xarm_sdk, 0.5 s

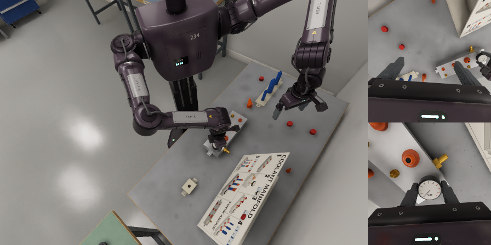R 382 37 926, 0 0 -100, 100 -5 0, 49. L 443 321 1154, 0 0 -100, 0 -100 0, 110. Base. Camera 749 -150 1848, -52 6 -85, 31 94 -12
right.set_servo_cartesian([382.4, 36.8, 926.3, 179.9, 0.2, 87.0])
right.set_gripper_position(379)
left.set_servo_cartesian([443.0, 320.6, 1153.7, 179.9, 0.1, 0.0])
left.set_gripper_position(850)
base.move(0.0, 0.0, 0.0)

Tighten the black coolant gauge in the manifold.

right.set_servo_cartesian([382.4, 35.9, 926.5, 179.9, 0.0, 39.7])
right.set_gripper_position(334)
left.set_servo_cartesian([442.8, 320.4, 1153.9, 180.0, 0.1, 0.0])
base.move(-0.1, 0.2, 0.0)
